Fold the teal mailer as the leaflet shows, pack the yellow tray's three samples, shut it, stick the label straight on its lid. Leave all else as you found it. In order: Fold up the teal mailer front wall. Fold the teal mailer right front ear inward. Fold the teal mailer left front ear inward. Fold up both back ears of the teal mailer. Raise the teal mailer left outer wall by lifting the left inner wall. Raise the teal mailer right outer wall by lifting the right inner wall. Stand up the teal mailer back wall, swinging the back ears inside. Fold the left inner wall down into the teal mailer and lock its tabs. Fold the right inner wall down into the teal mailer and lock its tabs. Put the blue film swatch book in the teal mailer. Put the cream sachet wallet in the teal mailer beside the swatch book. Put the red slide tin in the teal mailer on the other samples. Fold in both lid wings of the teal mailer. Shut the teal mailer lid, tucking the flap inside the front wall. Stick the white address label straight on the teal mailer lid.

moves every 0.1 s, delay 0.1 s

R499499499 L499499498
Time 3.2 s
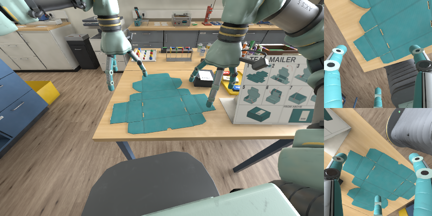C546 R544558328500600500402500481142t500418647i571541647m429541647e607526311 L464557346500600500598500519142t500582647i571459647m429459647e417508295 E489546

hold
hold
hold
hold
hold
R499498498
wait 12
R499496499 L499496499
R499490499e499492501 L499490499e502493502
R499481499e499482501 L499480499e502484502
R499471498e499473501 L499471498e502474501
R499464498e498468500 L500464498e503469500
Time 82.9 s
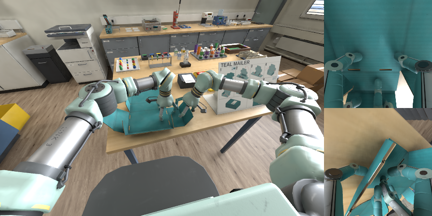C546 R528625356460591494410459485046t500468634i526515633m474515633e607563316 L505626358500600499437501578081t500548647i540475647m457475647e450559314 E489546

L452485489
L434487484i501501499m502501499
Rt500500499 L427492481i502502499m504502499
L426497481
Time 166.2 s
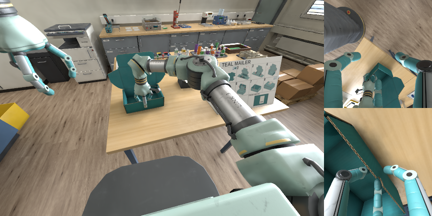C546 R475616369501600502428502431032t500476647i521512647m480512647e535546332 L420546320499600501401499512086t500551647i544475647m456475646e381510266 E489546

Ri499500500
hold
Rm501500500
hold
R501491499
R501478499
R505463497
R512452494
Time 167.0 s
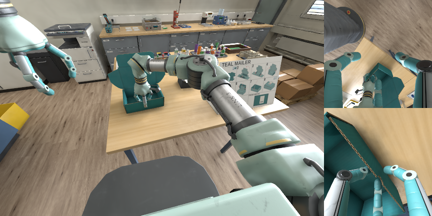C546 R475613369501600502428502431030t500477647i520512647m480512647e535543331 L420546320499600501401499512086t500551647i544475647m456475646e381510266 E489546

R526454490500498501500
R543464484500497501500
R557477479500495500500
R565485476499494500500
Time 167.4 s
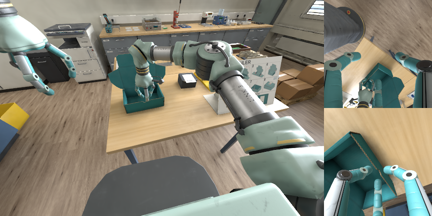C546 R483600367500600502429502429030t500477647i520512647m480512647e549534332 L420546320499600501401499512086t500551647i544475647m456475646e381510266 E489546

R567488475499493500500
R567488475499493500500
R567488475500494500500
R567488475500494499500
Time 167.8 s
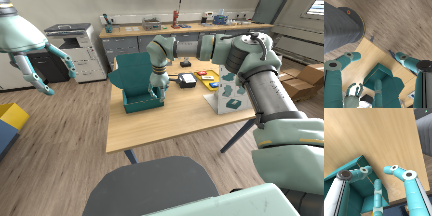C546 R504596359500600502434501424030t500477647i520512647m480512647e571530329 L420546320499600501401499512086t500551647i544475647m456475646e381510266 E489546

R567488475500494499500
R567488475499493499500
R567488475499494500500
R566488475499494500500
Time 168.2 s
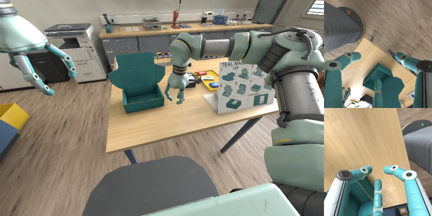C546 R525592352501600502440502420030t500477647i520512647m480512647e592528321 L420546320499600501401499512086t500551647i544475647m456475646e381510266 E489546

R555490478500495500500
R536494485
hold
hold
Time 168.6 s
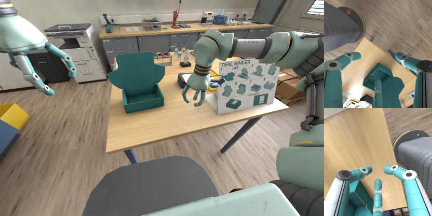C546 R541590346500600502444502417030t500477647i520512647m480512647e605528314 L420546320499600501401498512086t500551647i544475647m456475646e380510267 E489546

hold
hold
hold
hold
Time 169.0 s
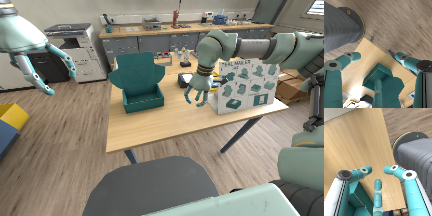C546 R542590345500600502444502417030t500477647i520512647m480512647e605528313 L420546320499600501401498512086t500551647i544475647m456475646e381510266 E489546

hold
R499499498
hold
hold
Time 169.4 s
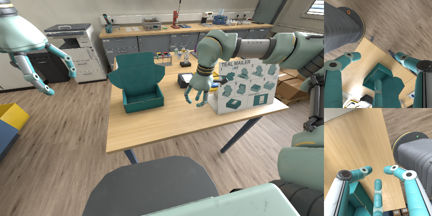C546 R541590345500600502444502417030t500477647i520512647m480512647e605528314 L420546320499600501401498512086t500551647i544475647m456475646e381510266 E489546

hold
hold
B501498498
B504494491
B509487480
